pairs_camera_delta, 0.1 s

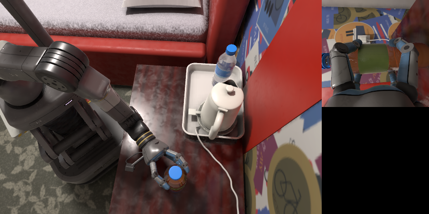R 41 209 631, 62 74 -27, 55 -16 82, 86, tips 0 -46 123, 46 0 123, 0 53 125, -49 0 123. Camera 810, -6 -41 -91

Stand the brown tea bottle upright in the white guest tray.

position x=+1 y=-19 z=-17 rotation rx=-0.2 ry=+0.3 rz=+0.0 grip=-15 thumb thumb_x=+0 thumb_y=+26 thumb_z=-6 index index_x=-44 index_y=+0 index_z=-16 middle middle_x=+0 middle_y=-44 middle_z=-9 ring ring_x=+46 ring_y=+0 ring_z=-15
